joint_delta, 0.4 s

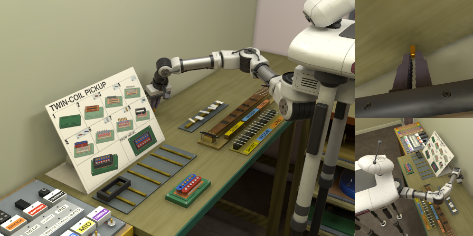R joints 42 98 -98 83 -98 73 -117, 899 -36 40, 32 -11 -94, 34 94 0, 7. Torso joints 661. Base. Camera -175 1440 910, 48 -75 -45, -83 -55 3

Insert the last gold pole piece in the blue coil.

R521552542583525571628493 B500500500
